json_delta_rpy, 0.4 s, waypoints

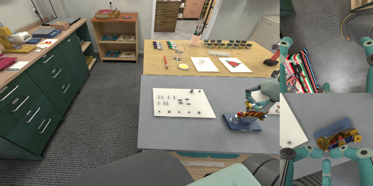R 260 -612 154, 13 -5 -99, -96 -24 -12, 15, tips 0 -16 133, 13 8 133, -13 8 133. L 336 443 398, 0 0 -100, 0 -100 0, 142, tips 0 82 147, 71 -41 147, -71 -41 147. Base. Head -18 45. Camera 100 -26 566, 67 -22 -71, -31 -95 0

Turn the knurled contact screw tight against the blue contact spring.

{"right": {"position": {"x": -0.6, "y": 0.5, "z": -5.0}, "rotation": {"roll": -1.0, "pitch": 0.6, "yaw": 6.8}, "thumb": {"thumb_x": 0.0, "thumb_y": -0.1, "thumb_z": 0.0}, "index": {"index_x": 0.5, "index_y": -0.4, "index_z": 0.2}, "middle": {"middle_x": 0.8, "middle_y": 0.0, "middle_z": -0.2}}, "left": {"position": {"x": 0.4, "y": 0.4, "z": -0.6}, "rotation": {"roll": 0.0, "pitch": -0.1, "yaw": 0.0}}, "base": {"forward": 0.4, "left": -0.1, "turn_left": 0.0}, "head": {"pan": 0.1, "tilt": 0.0}}
